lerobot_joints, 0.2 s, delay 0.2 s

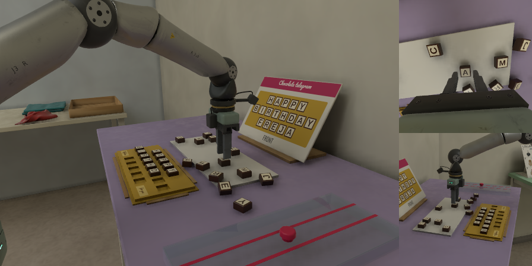R joints -25 55 -4 59 4 65 25, 664 261 48, 0 0 -100, -7 -100 0, 36. Torso joints 512. Camera 325 -421 322, 35 90 -27, 93 -38 -4
{"j1.pos": -24.7, "j2.pos": 55.4, "j3.pos": -4.2, "j4.pos": 59.5, "j5.pos": 3.9, "j6.pos": 65.4, "j7.pos": 24.8, "grip.pos": 33, "t1.pos": 512.3}

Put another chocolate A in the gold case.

{"j1.pos": -24.7, "j2.pos": 55.8, "j3.pos": -4.1, "j4.pos": 59.9, "j5.pos": 3.9, "j6.pos": 64.2, "j7.pos": 24.6, "grip.pos": 33, "t1.pos": 512.3}
